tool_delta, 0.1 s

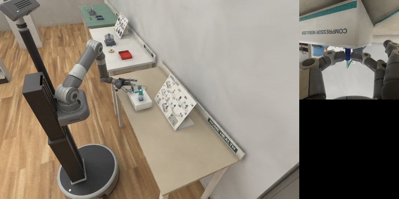R -134 1067 1336, 94 33 -12, 12 0 99, 10, tips 0 -20 159, 30 95 176, 0 13 161, -30 94 177. Base. Camera 1169, 2 67 74, 100 -3 0

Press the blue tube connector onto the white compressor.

R500500500500500500516t500489500i500516492m500512500r500516491 B500500500
